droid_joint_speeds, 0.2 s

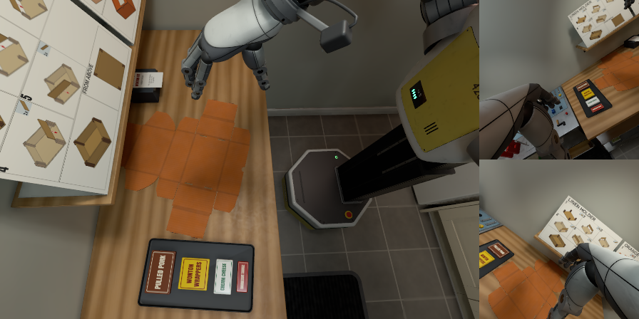R joints 122 37 -87 72 -87 79 -118, 649 57 495, 0 0 -100, 100 0 0, 104, tips 9 -10 133, 25 112 135, 7 113 135, -11 113 131. L joints -16 87 63 120 97 -98 27, 398 556 474, 1 -4 -100, -100 -3 -1, 104, tips 9 10 133, 25 -112 135, 7 -113 135, -11 -113 131. Torso joints 787. Base. Camera 654 307 814, -4 -34 -94, -100 5 3

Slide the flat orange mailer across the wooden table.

[-0.01, 0.00, -0.01, 0.02, -0.01, -0.01, 0.02, 0.00, 0.000, 0.000, 0.000, 0.000, 0.000, 0.000, 0.000, 0.000, 0.000, 0.000, 0.000, 0.000, 0.31, -0.24, -0.46, -0.24, -0.17, 0.15, 0.13, 0.00, 0.000, 0.000, 0.000, 0.000, 0.000, 0.000, 0.000, 0.000, 0.000, 0.000, 0.000, 0.000, 0.012, 0.000, 0.000, 0.00]
